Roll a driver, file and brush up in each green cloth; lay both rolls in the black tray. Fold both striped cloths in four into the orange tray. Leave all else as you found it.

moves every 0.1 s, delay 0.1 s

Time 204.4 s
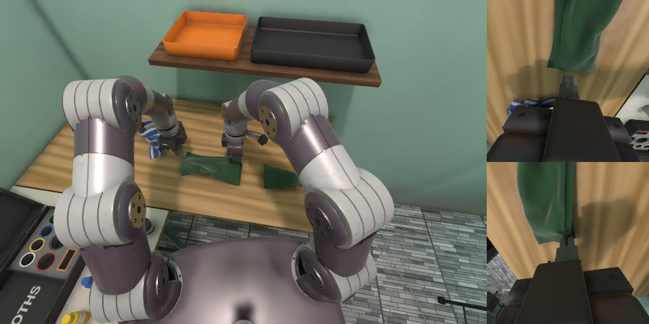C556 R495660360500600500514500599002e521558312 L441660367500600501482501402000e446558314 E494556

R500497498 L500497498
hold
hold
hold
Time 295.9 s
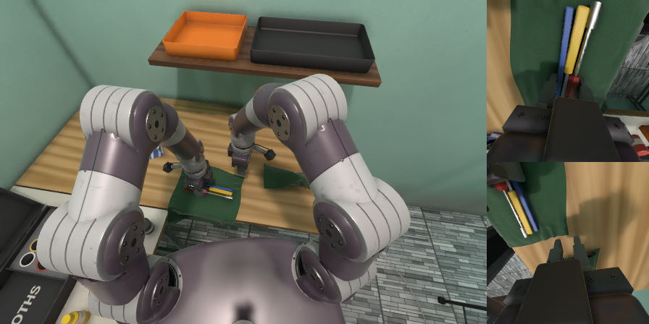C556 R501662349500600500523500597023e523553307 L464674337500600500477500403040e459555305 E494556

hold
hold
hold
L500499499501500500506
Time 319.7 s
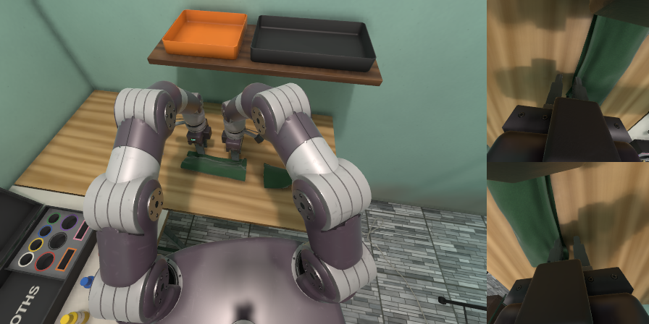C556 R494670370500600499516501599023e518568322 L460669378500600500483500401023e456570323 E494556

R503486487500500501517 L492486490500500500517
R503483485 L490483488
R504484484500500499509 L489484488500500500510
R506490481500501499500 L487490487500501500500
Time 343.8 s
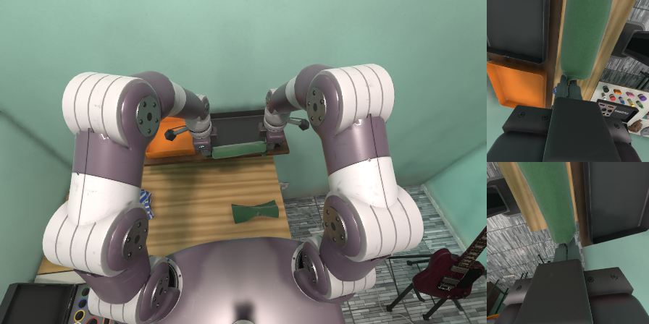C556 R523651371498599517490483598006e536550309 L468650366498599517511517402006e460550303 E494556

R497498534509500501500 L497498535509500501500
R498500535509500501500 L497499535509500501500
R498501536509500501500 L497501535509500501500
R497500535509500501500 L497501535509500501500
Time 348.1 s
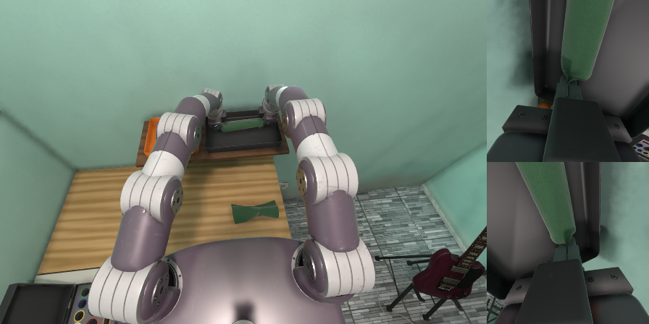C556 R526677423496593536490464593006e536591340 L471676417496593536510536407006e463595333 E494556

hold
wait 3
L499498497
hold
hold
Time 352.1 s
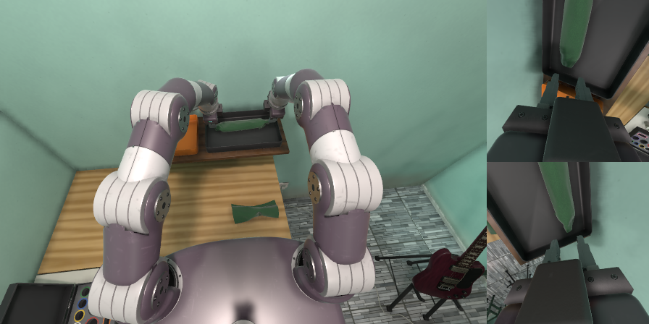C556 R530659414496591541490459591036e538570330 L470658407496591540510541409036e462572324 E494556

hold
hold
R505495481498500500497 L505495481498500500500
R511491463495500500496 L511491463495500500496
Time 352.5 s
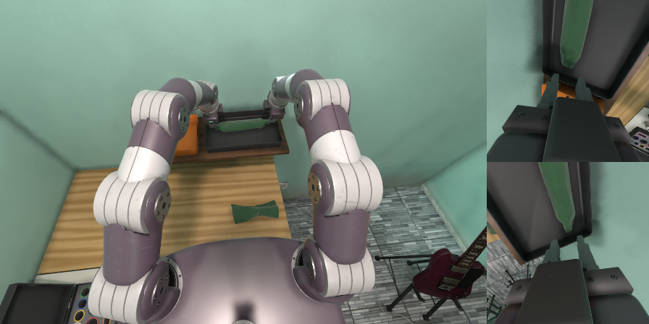C556 R530659412496592540490460591036e539568328 L470658406496592540510540409036e463569321 E494556

R514488456494500500500 L515488456494500500500
R514488456494500499500 L515489456494500500500
R514490458493500499500 L514490458494500499500
R513492460492500499497 L513492460493499499500
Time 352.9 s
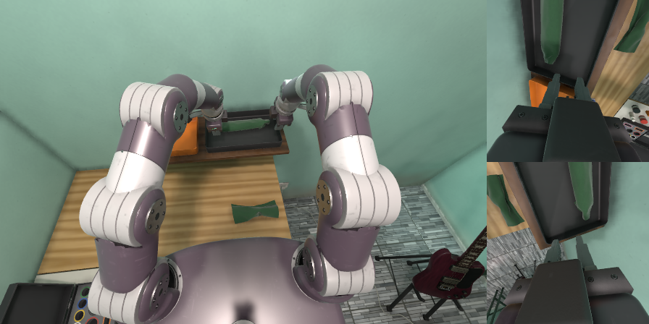C556 R536654395496594533490467594032e542557319 L476654389496594533510533406032e465559313 E494556

R511498463492500499500 L512498462491500499500
R510504464491500499500 L510504463490500499496
R510506464490500499500 L510506463490500499500
R510506463490500499500 L510506463490500499500
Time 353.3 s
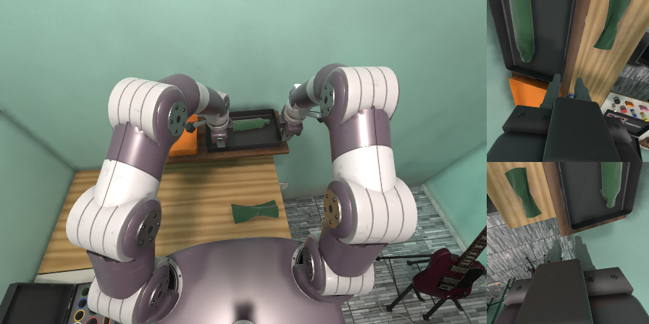C556 R541654379497598521490479597029e544553313 L481654373497598521510521403028e467555307 E494556

R510506463490500499500 L510506463491500499500
R510506463490500499497 L510506463491500499500
R510506464490500498500 L510506463490500499500
R509505466491500498500 L509505466490500499500
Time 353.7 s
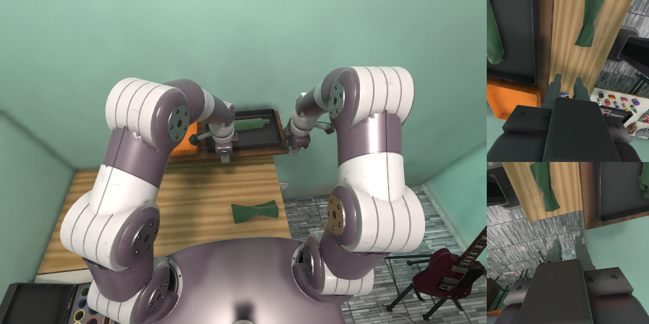C556 R545657364499600507489493599026e546551310 L486657357499600508511508401028e469553304 E494556

R505503479495500499500 L505503479494500499500
R501501492498500500500 L501501492
hold
hold
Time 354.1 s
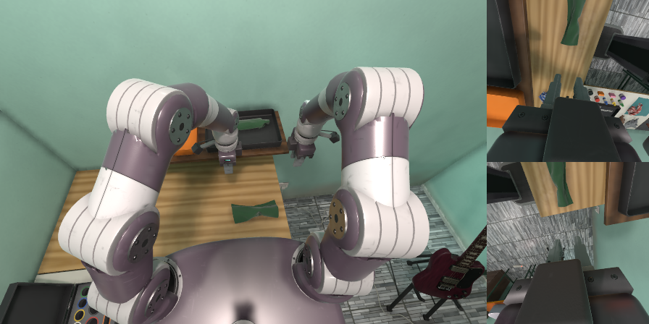C556 R547659357500600500489500599026e546550309 L488658350499600501511501401028e469552304 E494556

hold
hold
hold
hold
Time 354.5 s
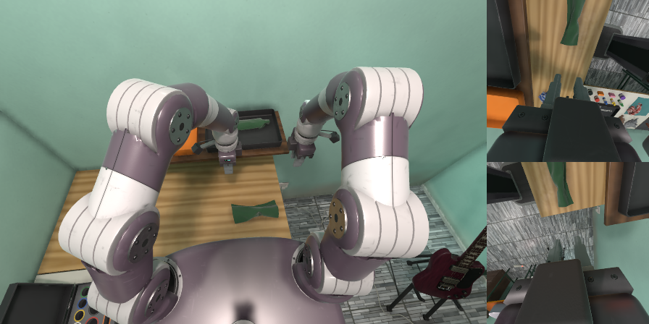C556 R548659356500600500489500599026e546550309 L488658350499600500511500401028e470552303 E494556

hold
R499500500 L499500500
hold
L499500500
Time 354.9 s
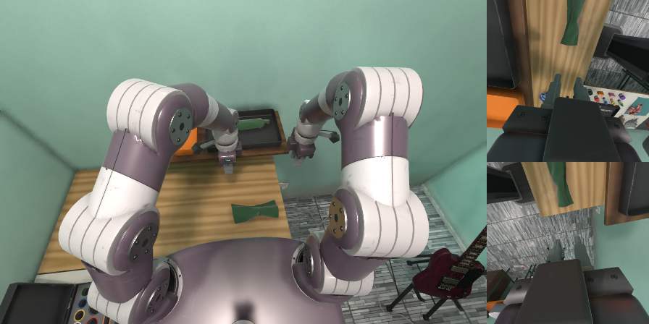C556 R547659357500600500489500599026e546550309 L488658350499600500511500401028e470553304 E494556

R499499499
hold
hold
R499501499 L499501498
R500504499e500506501 L499504499e500505501
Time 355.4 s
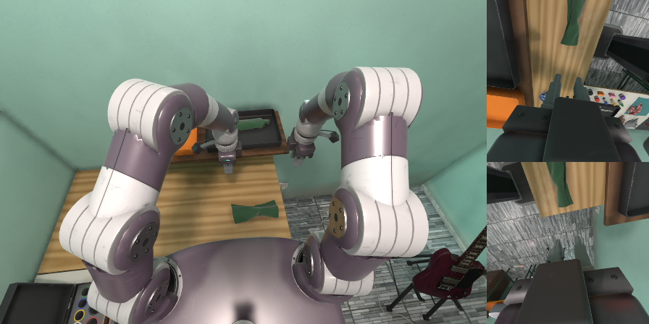C556 R547659357500600500489500599026e546551309 L488659351499600500511500401028e470553304 E494556

R500507499e500509500 L499507499e500509501
R499510498e500512500 L500510499e500512500
R499513498e500515500 L500513499e500515500
R499516498e500519500 L499517498e500518500
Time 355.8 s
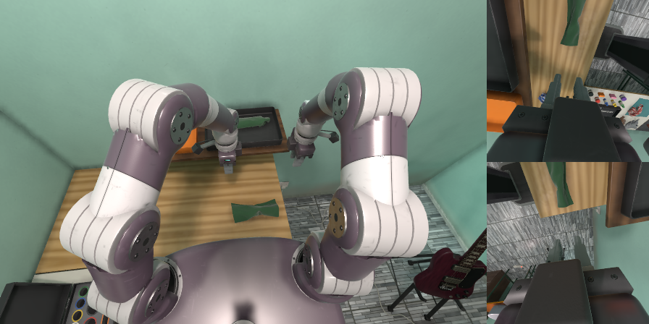C556 R547659357500600500489500599026e546551309 L488659351499600500511500401028e470553304 E494556

R499519499e500521501 L499519498e500520500
R499522499e500522502 L499522499e500522501
R500525499e500524503 L499525499e501524503
R500525499e500524503 L500525499e501524503
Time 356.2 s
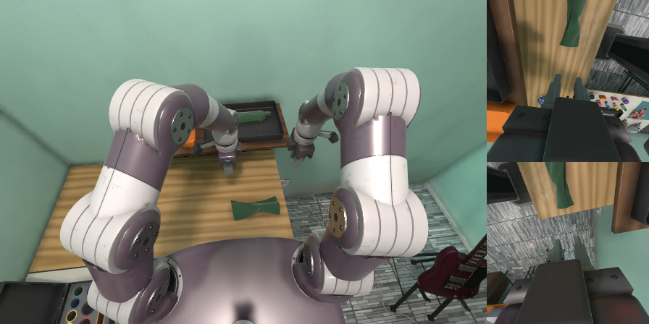C556 R547660357500600500489500599026e546551310 L488660351499600500511500401028e470553305 E494556

R499522499e500522502 L500522499e500523501
R499519498e500521500 L499519499e499521500
R499518498e500521499 L499518498e499521500
R500520499e500522501 L499521498e500522501
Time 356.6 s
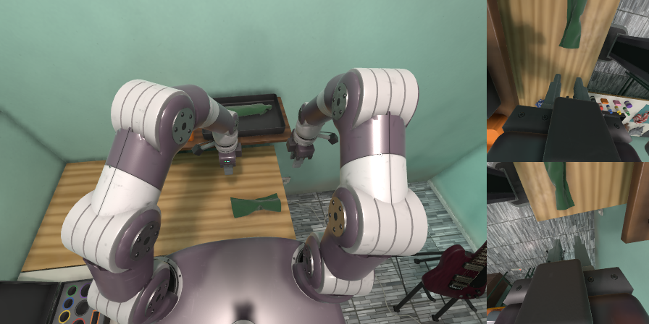C556 R547661357500600500489500599026e546551310 L488660350499600500511500401028e470553304 E494556

R500522499e500523502 L500522499e500522501
R499521499e500522501 L500521500e500522501
R499519499e500521500 L499519499e499521500
R499519499e500521500 L499519498e499521500
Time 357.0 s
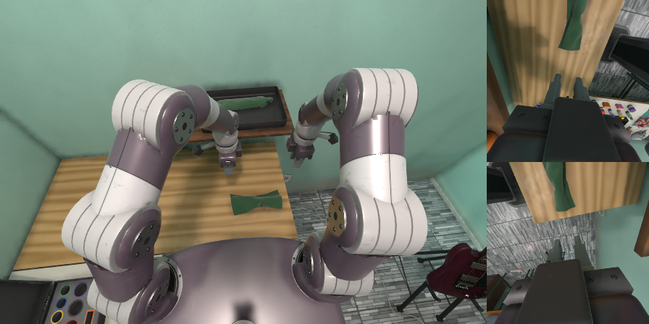C556 R547661357500600500489500599026e546551310 L488660350499600500511500401028e470554304 E494556

R500521498e500522501 L499521498e500522501
R500520498e500522501 L500520499e500522501
R499520499e500522501 L500521499e500522501
R499520499e500522500 L499520499e500521501
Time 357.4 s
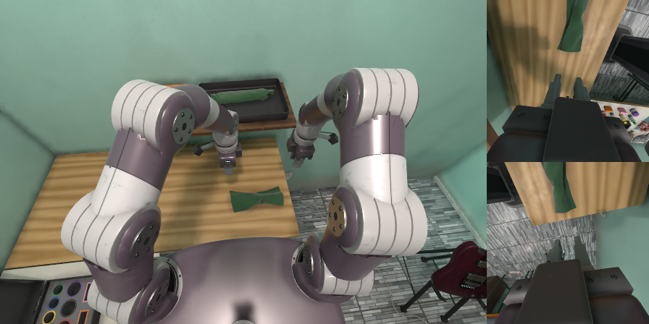C556 R547661357500600500489500599026e546551310 L488661351499600500511500401028e470554305 E494556

R499519499e500521500 L499519499e499520500
R500519499e500521501 L499520499e500521500
R500520499e500521501 L500520499e500521500
R499519499e500521500 L500519499e500521500
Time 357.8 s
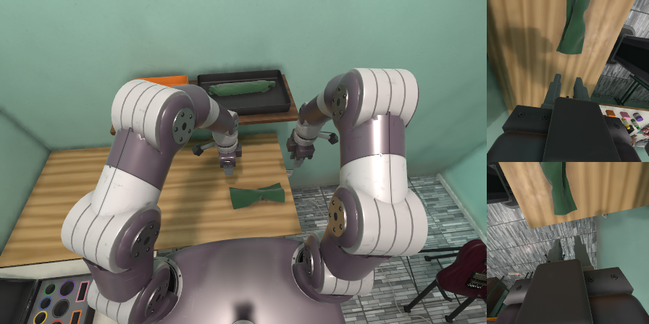C556 R548661357500600500489500599026e546551310 L488661351499600500511500401028e470554305 E494556

R499519499e500521500 L499519499e500521500
R499521499e500522501 L499521499e500522501
R500520499e500521501 L499520499e500521500
R500519499e500521500 L500520499e500521500
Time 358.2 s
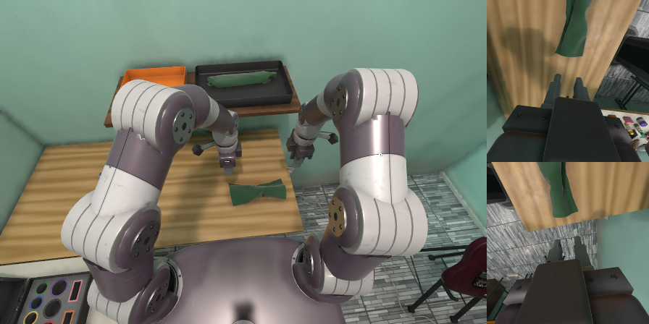C556 R547661357500600500489500599026e546551310 L488660351499600500511500401028e470554305 E494556

R499520498e500522500 L500520499e500521501
R499520499e500522501 L499520499e500521501
R500519499e500521501 L499520499e500521500
R500519499e500521501 L500519499e500521500
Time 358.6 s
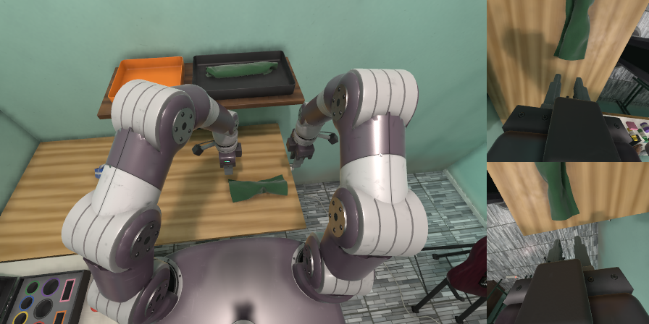C556 R547661357500600500489500599026e546551310 L488661351499600500511500401028e470554305 E494556

R499520499e500521501 L500520499e500521500
R499521499e500522501 L499520499e500521501
R500520499e500521501 L499520499e500521501
R500518499e500520500 L500519499e500520500
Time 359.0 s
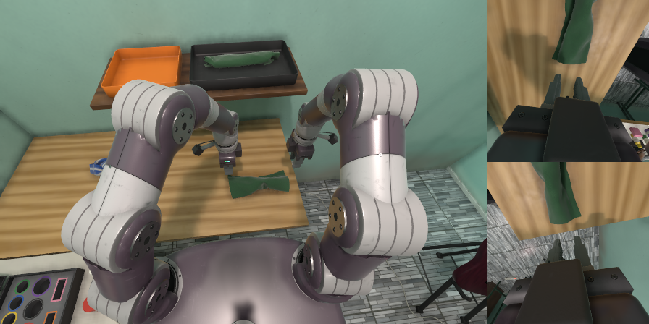C556 R547661357500600500489500599026e546552310 L488661351499600500511500401028e470554305 E494556

R499518499e500520500 L500519499e500520500
R499519499e500521501 L499519499e500520500
R500519499e500521501 L499519499e500520500
R500518499e500520500 L500518499e499520500
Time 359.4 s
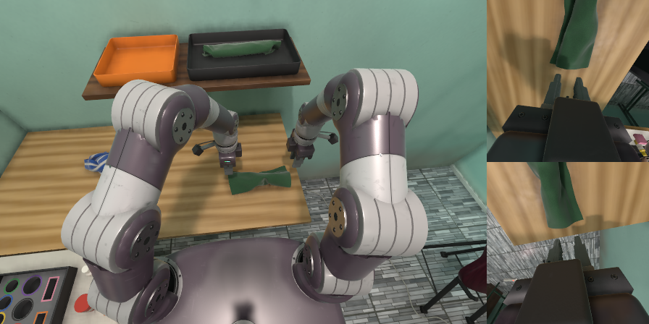C556 R547661357500600500489500599026e546551310 L488660351499600500511500401028e470554305 E494556

R499515499e500519498 L500515499e499519498
R499511499e500516498 L499511499e499516498
R500508499e500511499 L499508499e499511499
R500505499e500507501 L500505499e500507501
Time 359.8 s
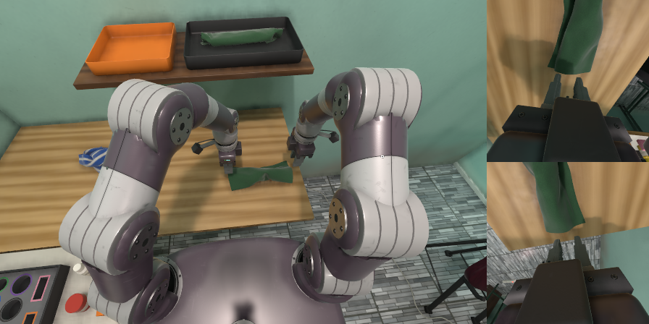C556 R547659357500600500489500599026e546550309 L488658351500600501511501401028e470553304 E494556

L500503499
hold
R499500499 L499500499
hold
hold
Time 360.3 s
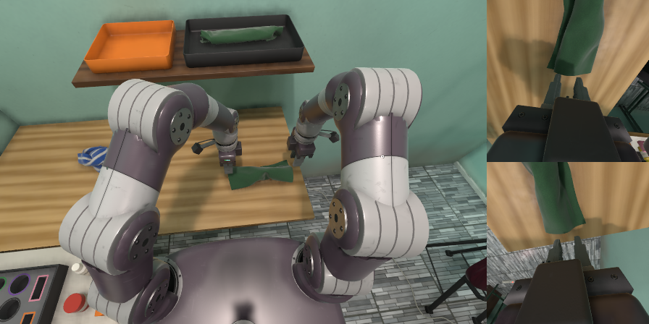C556 R547659357500600500489500599026e546551309 L488659351499600500511500401028e470553304 E494556

R498501500500508500500 L500501501500492500497
R496503502500515500500 L500503504500485500500
R496504503500517500500 L500504505500483500500
R496503503500518500500 L500503505500482500500
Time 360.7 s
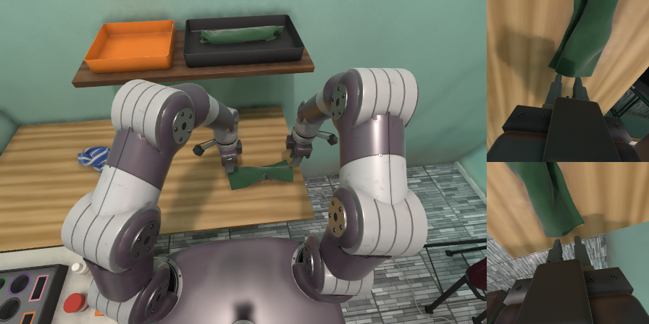C556 R546660358500600500507500600026e546552310 L488660352499600500528500404025e470554305 E494556

R496503502500518500500 L500503504500482500500
R495503502500517500500 L501503504501483500500
R495503502500517500500 L501503504501483500500
R496503502500518500497 L500503504500482500500
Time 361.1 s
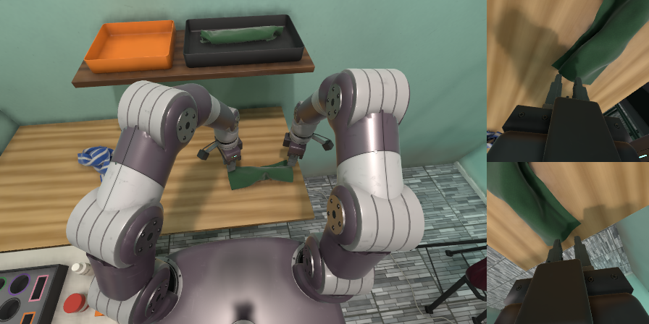C556 R544662359500600500534500594026e545553312 L488661354499600500553500415025e470556307 E494556

R496503502500517500500 L500503505500482500500
R495503503500517500500 L500503505500483500500
R495503503500517500500 L500503505500483500500
R496503502500517500500 L501503505501483500500
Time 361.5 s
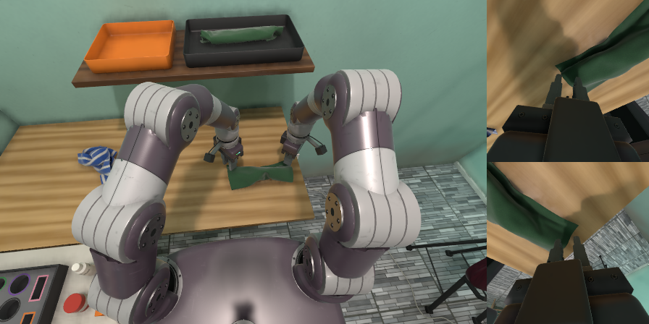C556 R543664361500600500558500582023e544554314 L488663357500600499574500433025e471558310 E494556

R496503502501518500500 L501503504501483500500
R496503502501518500500 L500503504500483500500
R495503502500517501500 L500502504500483499500
R495503503500517501500 L500503504500482499497
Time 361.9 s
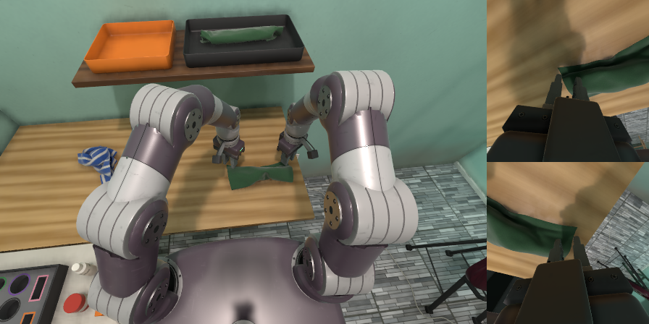C556 R541665362500600500578500563023e543556316 L489665359500600500589500455025e471560311 E494556

R496502503500517500500 L500503505500482500500
R496504502500517500500 L500504505501483500500
R497512502500516500500 L500512503501485500500
R499519502500513500500 L499519502500487500500
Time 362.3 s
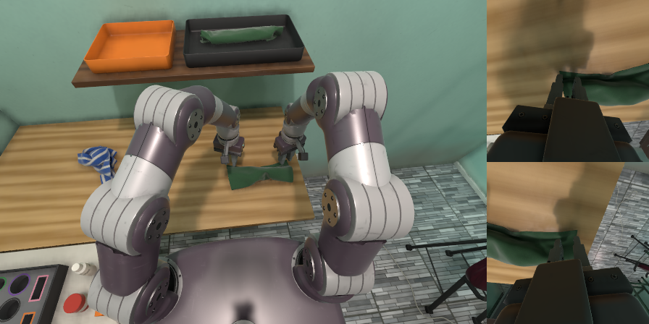C556 R539669364500600500591500540023e542558318 L489668362500600500598500480022e472563314 E494556

R500515502500507500500 L499516502500492500500
R500508500 L500509500
R499505499501500500500 L500504498
R499504499501500500497 L500504498
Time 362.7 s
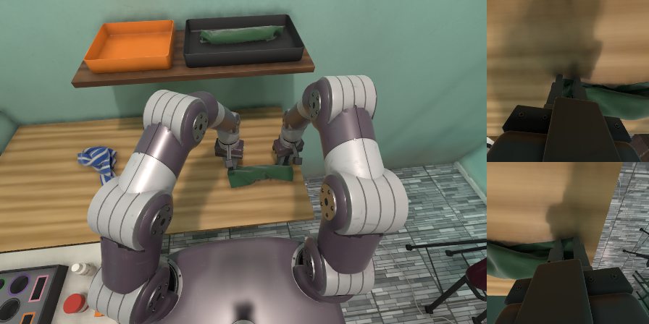C556 R539674364500600500594500534023e542562321 L489673362500600500599500487022e472566316 E494556

hold
R500502499 L499503499
hold
hold
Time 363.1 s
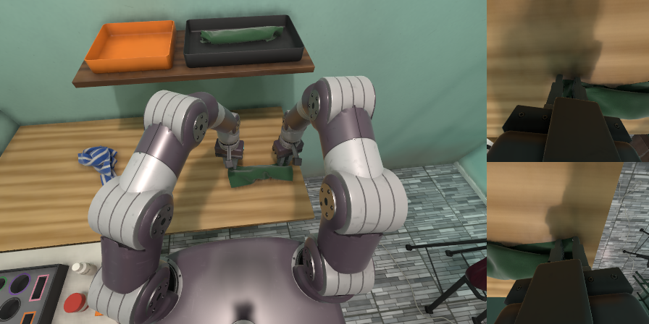C556 R539674365500600500594500534020e542562322 L489673362501600500599499487022e472567317 E494556

R500502499500500500497 L499502499500500501495
R500502499500500500492
L499502499500501500492
hold
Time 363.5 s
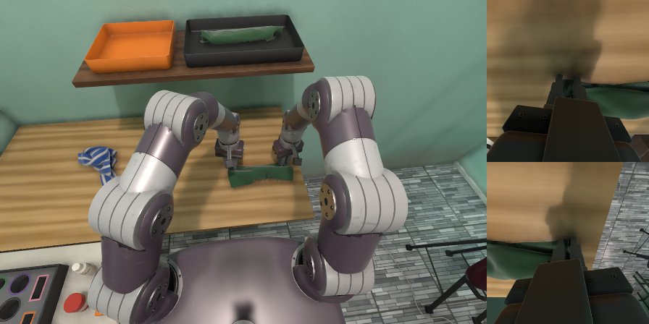C556 R539674365500600500594500534012e542562321 L489673362501600500599499487022e472567317 E494556

hold
hold
hold
R500502499500500500495 L499502499500500501494
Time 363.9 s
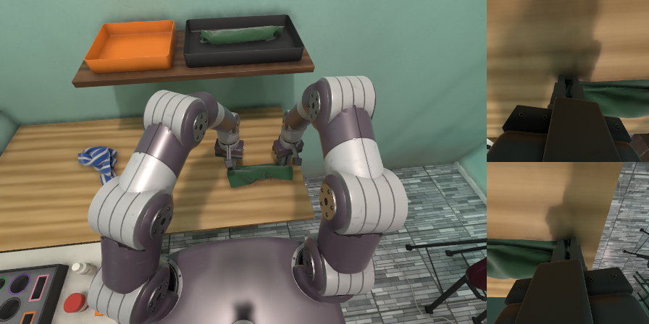C556 R539674365500600500594500534012e542562321 L489673362501600500599499487014e472567317 E494556

hold
hold
hold
R500502499500499500497 L499502499501500500497
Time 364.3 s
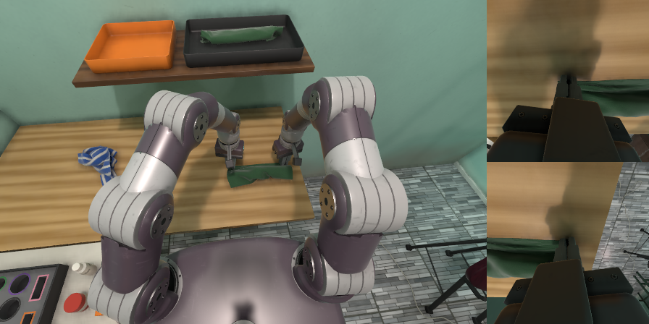C556 R539674365500600500594500534006e542562321 L489673362501600499599499487007e472567317 E494556

hold
L498502499500501501500
hold
R500502499500500499497 L499502499500500501497
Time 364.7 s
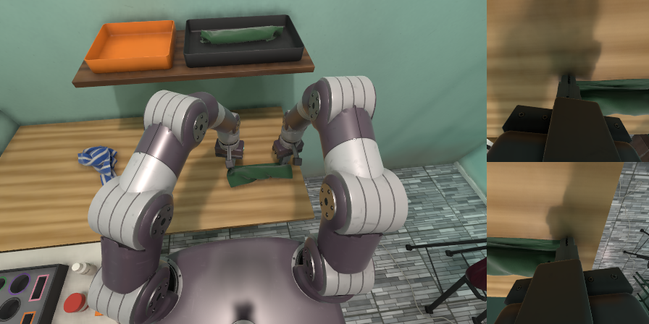C556 R539674365500600500594500534002e542562321 L489673362501600500599499487003e472567316 E494556

hold
hold
hold
R500496498 L498496498
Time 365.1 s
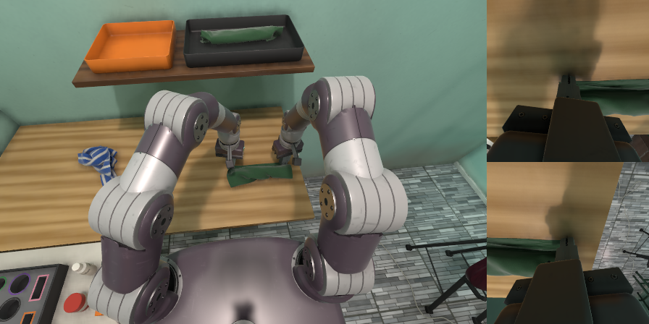C556 R539674365500600500594500534002e542562321 L489673362500600500599500487002e472567316 E494556

R500490497 L499490497
R501485497 L500486496
R501483495500499500500 L500484495500502500500
R501482491499493500500 L500482490500507500500
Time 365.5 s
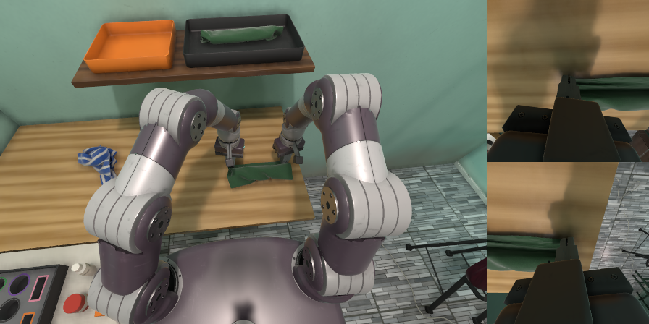C556 R539669363500600500594500535002e542558318 L489668361500600500599500486002e472563313 E494556

R501481488499487500500 L501479486500513500500
R502481486500484500500 L502478484500516500500
R502481485500484499500 L502478483499516500500
R502481485500484499500 L501479483499516501500
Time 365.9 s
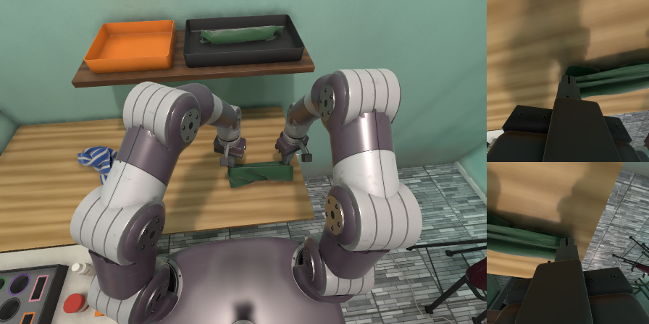C556 R540661358500600500584500554002e543552311 L491659355501600500594499466002e471555306 E494556

R502482486500483499500 L500480484500516501500
R503487486499484499500 L501484484500516500500
R503492486499485499500 L501490483499515500500
R503494486500485500500 L500493483499515501500
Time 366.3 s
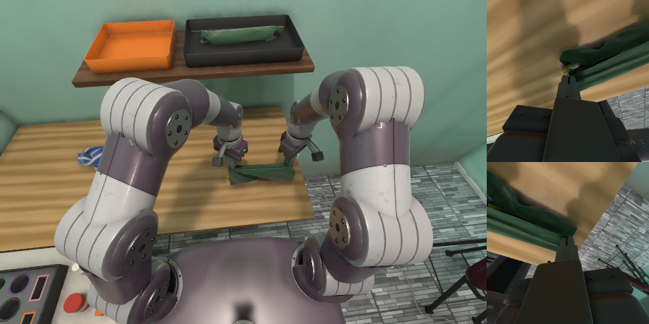C556 R541655352500600500569500572002e543547304 L492652348501600501584499445002e470549300 E494556

R503495486500485499500 L500493483499515501500
R503495486500485499500 L500493482499515501500
R502494486500485499500 L500494482500515501500
R503494486500485499500 L500494482500515501500
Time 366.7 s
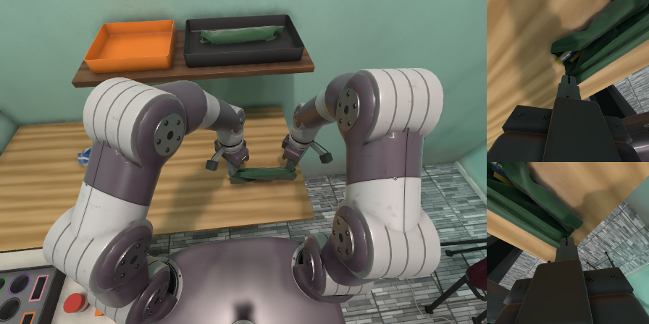C556 R541653346499600500552500585002e544544299 L493649341501600501569500428002e469546294 E494556

R503496486500485499500 L500494482499515501500
R503501483500484499500 L499500479499516501500
R504506479500483499500 L499507476499517501500
R504508478500482498500 L500509474499518501500
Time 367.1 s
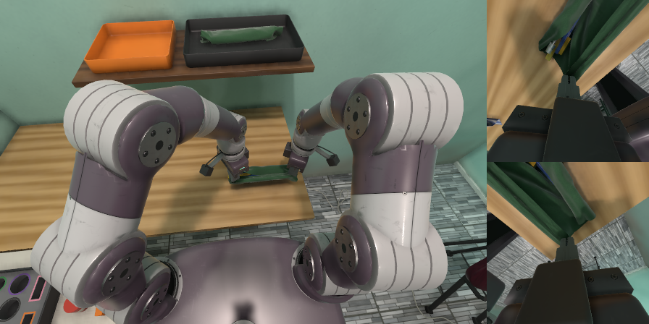C556 R542653339499600500531501595002e544543294 L494649333501600500551500414002e469544289 E494556

R504508479500483498500 L499508475499517501500
R503504487500489499500e500497498 L498505484500510501500
Re500497502 L497502493e502499500
L497501498499501502500e501502499
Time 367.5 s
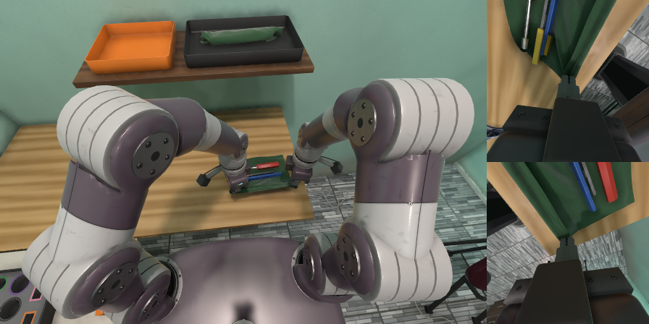C556 R543656333499600499516501599002e544543293 L495653326502600501537500407002e469543287 E494556

Le500503499
hold
hold
R502500500 L496500498
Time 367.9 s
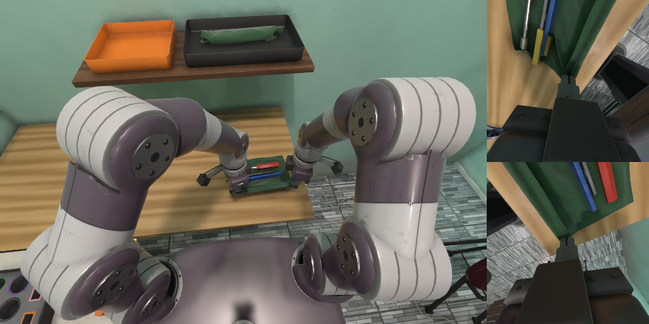C556 R543655333499600499516501599002e544542292 L495652326501600500537500407002e469543286 E494556

hold
hold
R503505491501497499500 L498507490500503501500
R503511481501495498500e500498501 L500515482500506501500e502502499
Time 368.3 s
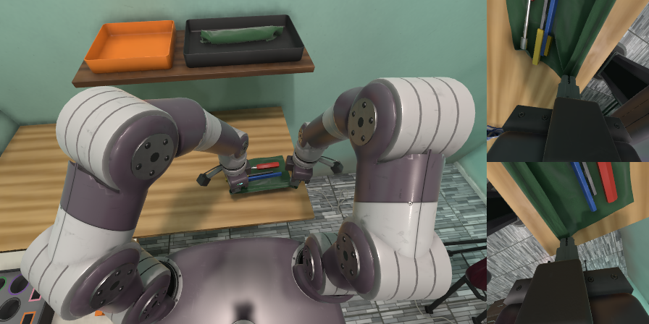C556 R543657332499600500514501599002e544542291 L495653325502600501536500407002e470543286 E494556

R503513478501494498500 L501517478499506502500e508503500
R503513479500493499500 L500517479499506502500
R503515481500491499500 L499519482499509501500
R502516484500489499500 L499519486499511500500
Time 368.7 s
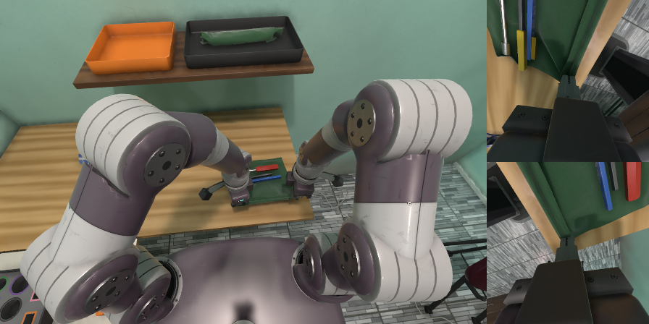C556 R543664323499600500504500600002e544543293 L496662317501600500525500403002e473546286 E494556

R502516486500489499500 L498520487500511501500
R502516487500489499500 L498520487500511501500
R502517490500493499500 L498519489
R502516493500497499510 L498517493499503501510
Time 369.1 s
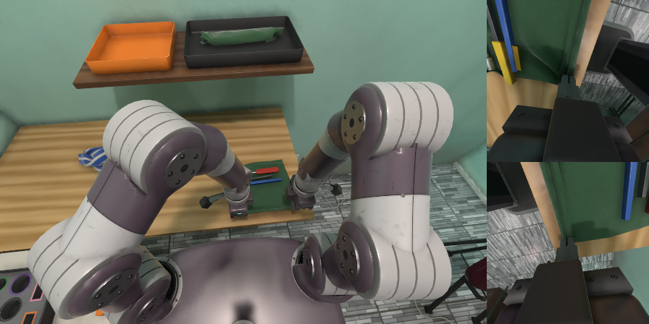C556 R544671318500600499490501600002e544547297 L497670313501600500512500401002e477550289 E494556

R501509496501499499508 L498510496500501501508
R501502498501500500515 L498503497500500500512
R500500498500500500500 L499500497
R500498498500500499504 L499498498
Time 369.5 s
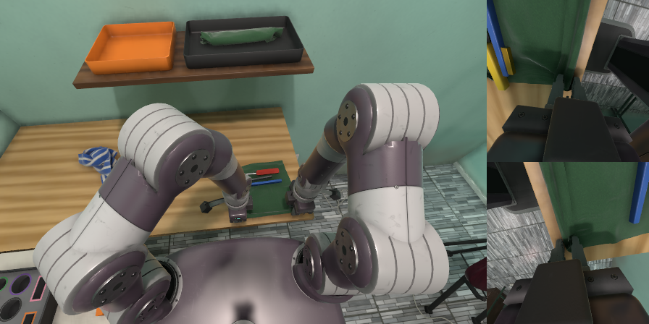C556 R544674317500600500490500599019e545549299 L496673311501600500511500401020e478552290 E494556

R501490497 L499490497
R502483496500500500500 L498484496
R501488496 L498488496
L500496498500500500503
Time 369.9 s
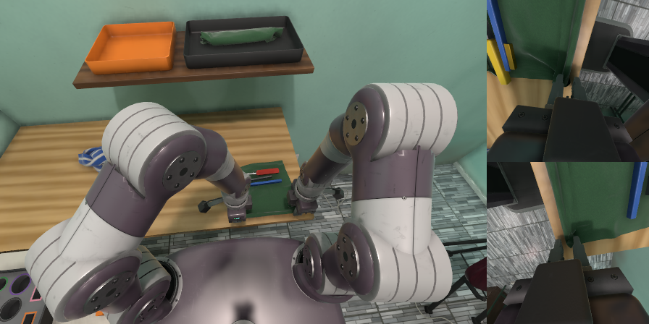C556 R545669316500600500490500599022e545545294 L496668310501600500511500401020e476549287 E494556

L500500500
hold
hold
hold
